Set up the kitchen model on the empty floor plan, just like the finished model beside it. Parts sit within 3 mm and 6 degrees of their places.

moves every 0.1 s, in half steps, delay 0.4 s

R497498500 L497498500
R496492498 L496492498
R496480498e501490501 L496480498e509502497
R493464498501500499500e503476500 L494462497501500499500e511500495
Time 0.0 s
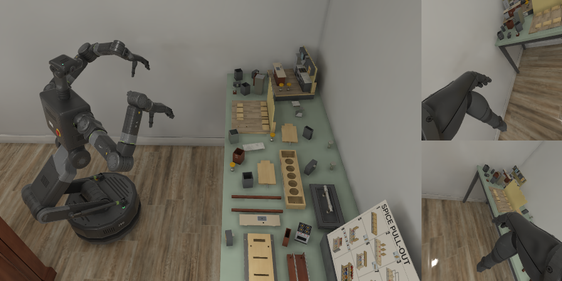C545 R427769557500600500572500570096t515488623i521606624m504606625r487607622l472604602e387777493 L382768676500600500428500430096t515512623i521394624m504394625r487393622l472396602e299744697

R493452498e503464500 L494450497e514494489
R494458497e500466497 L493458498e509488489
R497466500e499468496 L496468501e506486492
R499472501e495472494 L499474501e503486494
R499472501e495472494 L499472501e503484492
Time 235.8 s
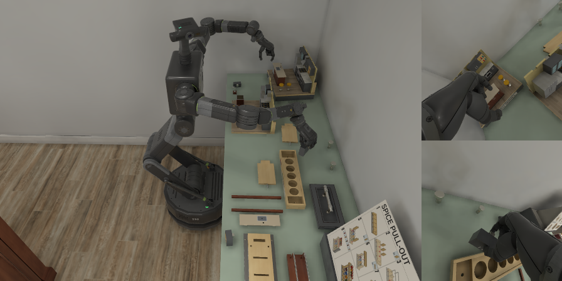C545 R618802545497600495581500442019t515523624i515570625m506544565r490541558l479539553e536732517 L583770709500600499402500522033t515487624i514420625m506457574r490460566l479461560e488730746

R445422607491476505500e510450554
R445424607491478505500e508450561
R445426610491476505500e508456567
R443436614491474505500e506456577
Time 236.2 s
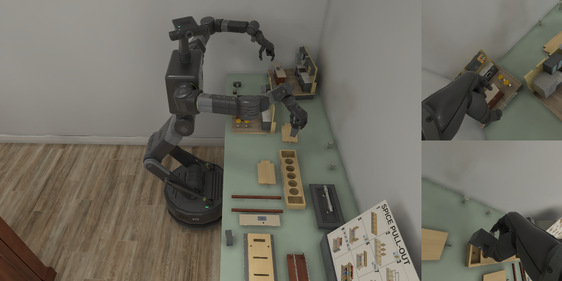C545 R609789564494599490589501454020t515523624i515570625m506545563r490541557l479540552e537722523 L583770709500600500402500522033t515487624i514420625m506457574r490460566l479461560e488728746

R440460617491474505500
R437488620490474504500
R436508624490474504500
R436518624490472504500
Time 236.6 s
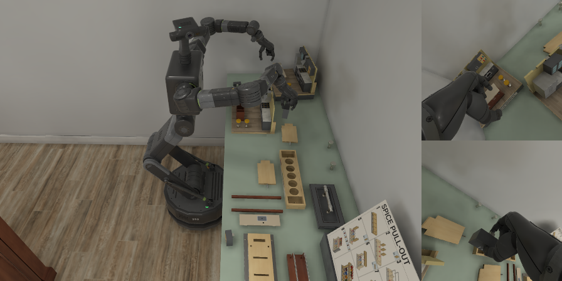C545 R598774585493598483595501468020t515523624i514570625m506545563r490542556l478541551e539713534 L583770709500600499402500522033t515487624i514420625m506457574r490460566l479461560e489729746

R448532605491478503500e513546584
R471558563496486501500e520578553
R496568525e521592525
R513556505e512574510 Le500502500
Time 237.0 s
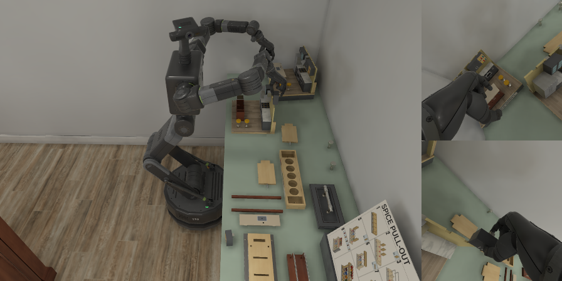C545 R585768612494596474599503488020t515523624i515570625m506545563r490542556l478541551e541709551 L583770709500600500402500522033t515487624i514420625m506457574r490460566l479461560e489729746

R514534500e507550507
R507516499e504534507
R500506500e503524506
Le497496500
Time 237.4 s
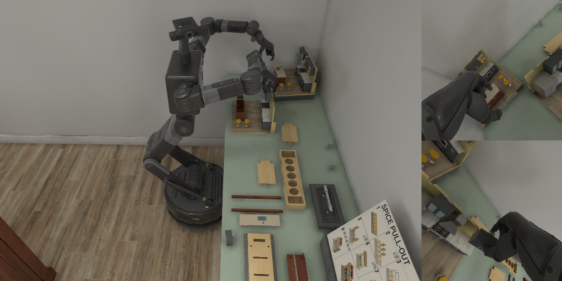C545 R578778627496595469600504499020t515523624i515570625m506545563r490542556l478541551e544721563 L583770709500600499402500522033t515487624i514420625m506457574r490460566l479461560e489729746

hold
hold
hold
hold
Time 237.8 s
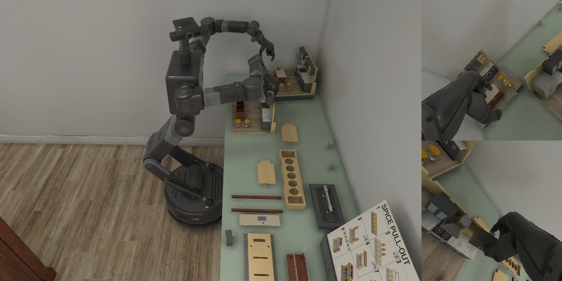C545 R580783627496595470600504499020t515523624i515570625m506545563r490542556l478541551e545729563 L583770709500600500402500522033t515487624i514420625m506457574r490460566l479461560e489729746

hold
hold
hold
R497496497
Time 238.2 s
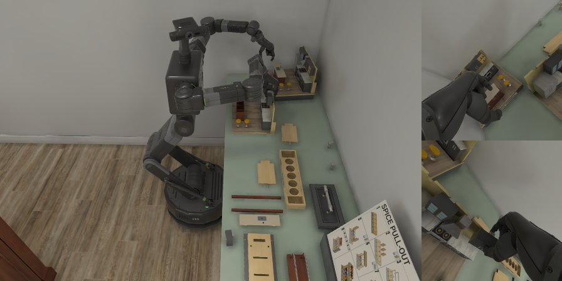C545 R581783627496595470600504499020t515523624i515570625m506545563r490542556l478541551e545730563 L583770709500600500402500522033t515487624i514420625m506457574r490460566l479461560e489729746

Rt500518495r500501499
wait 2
R503506500
R507518502497498500500
R506524503
R500522503500500500500
R498514507
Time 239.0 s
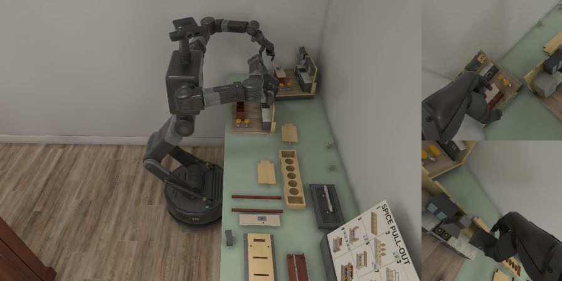C545 R580783627496595470600504499020t514523624i514570625m506545563r490543556l478541551e545729563 L583770709500600499402500522033t515487624i514420625m506457574r490460566l479461560e489729746

R498506510503500500500
R498500504514500498500
R497500497528500498500
R497502491537500498500
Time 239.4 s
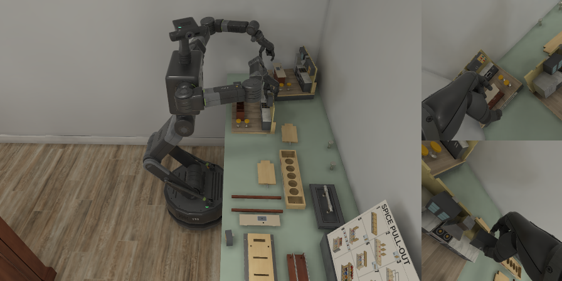C545 R582787628496595469600504499020t515522624i514570625m506545563r490543556l478541551e545732565 L583770709500600499402500522033t515487624i514420625m506457574r490460566l479461560e489729746

R497504489537500498500
R499506490530500499500
R497508491523500501500
hold
